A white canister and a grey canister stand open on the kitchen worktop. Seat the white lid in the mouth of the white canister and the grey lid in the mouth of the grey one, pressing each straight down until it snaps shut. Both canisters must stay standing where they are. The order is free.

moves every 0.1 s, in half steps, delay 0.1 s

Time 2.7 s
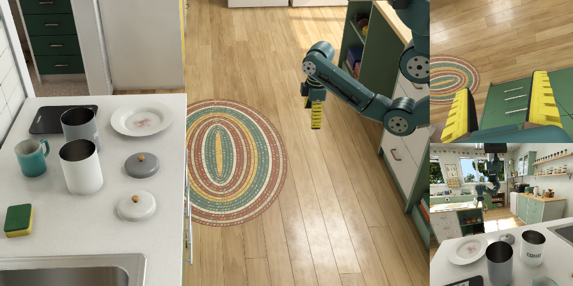C538 R576730576500600500503500400092e628696527

hold
B503500500
B511500500
B523500500
B534500500
B543500500
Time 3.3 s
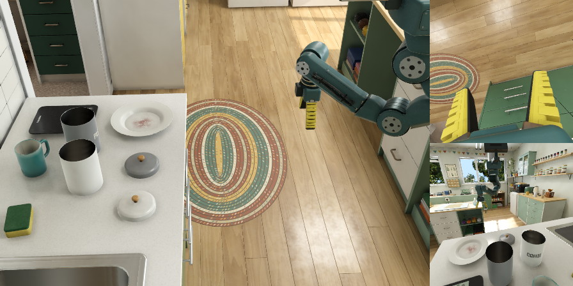C538 R567730576500600500503500400092e619696527

B551500500
B558500500
B563500500
B565500500
B565500500
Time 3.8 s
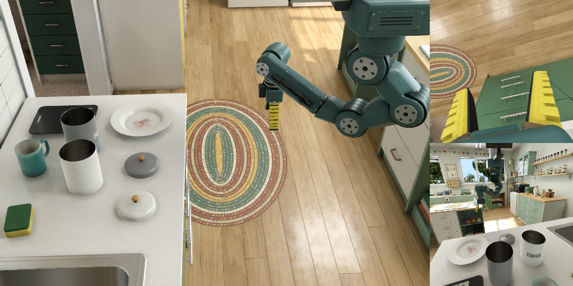C538 R535730575500600500503500400092e587696526

B564500500
B560500500
B555501500
B548501500
B539499500
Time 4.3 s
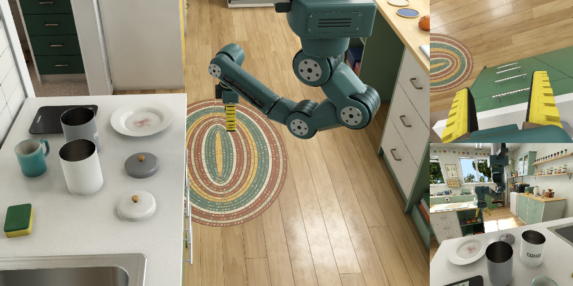C538 R503730573500600500503500400092e555696524

B529499500
B519501500
hold
hold
hold
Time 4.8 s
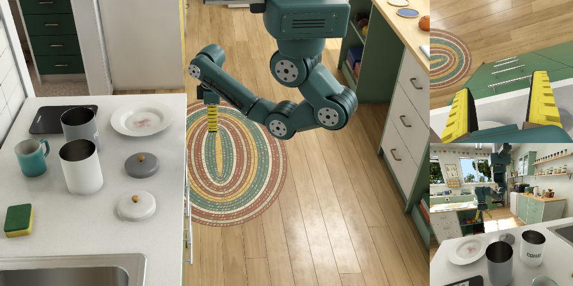C538 R494730573500600500503500400092e546696524

hold
hold
hold
R487498478500500502460
R471496456499500504460
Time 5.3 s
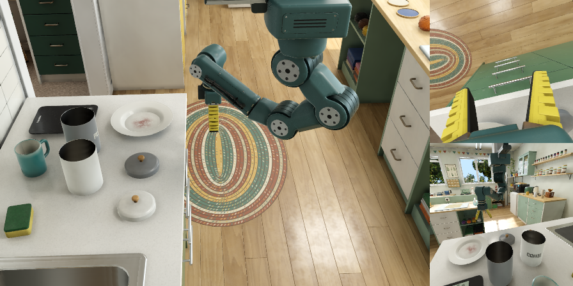C538 R493730572499600500503500400089e546696524

R457496437501500504460
R446494424501500506467
R444494415499500506500
R444494415499500506500
R442494414498500508500
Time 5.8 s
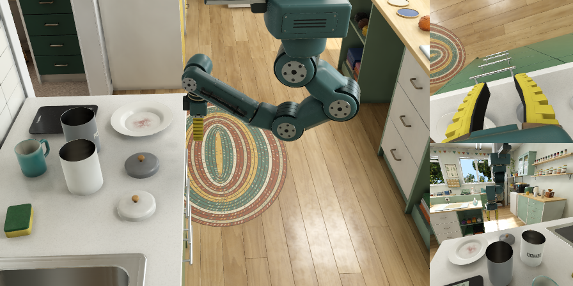C538 R479729551495600501503501400047e547696523

R442494414496500507500
R442494414496500507500
R442492416498500508500
R442492416498500508500
R442492414498500508500
